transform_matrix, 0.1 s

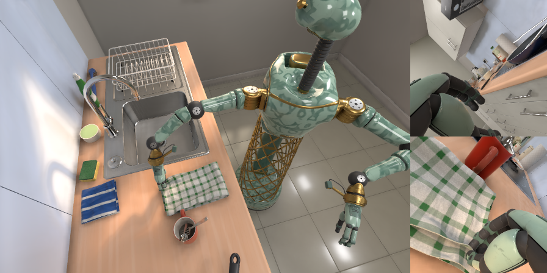R 411 -496 914, 0 0 -100, 96 27 0, 2, tips 13 35 101, 18 48 103, 3 51 103. L 494 178 987, 57 -10 -82, -82 7 -57, 40, tips 13 -13 105, 18 -66 105, 4 -66 105. Camera 691 -212 1771, -54 -16 -83, -22 98 -4
right matrix: -0.269 0.963 0.002 0.411 0.963 0.269 0.004 -0.496 0.003 0.003 -1.000 0.914; gripper: 0.002; thumb: 0.013 0.035 0.101; index: 0.018 0.048 0.103; middle: 0.003 0.051 0.103
left matrix: -0.115 -0.816 0.567 0.494 -0.992 0.070 -0.101 0.178 0.042 -0.574 -0.818 0.987; gripper: 0.040; thumb: 0.013 -0.013 0.105; index: 0.018 -0.066 0.105; middle: 0.004 -0.066 0.105

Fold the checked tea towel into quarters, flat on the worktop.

right matrix: -0.270 0.963 0.000 0.411 0.963 0.270 0.004 -0.496 0.003 0.001 -1.000 0.913; gripper: 0.000; thumb: 0.014 0.039 0.100; index: 0.017 0.043 0.102; middle: 0.003 0.049 0.103
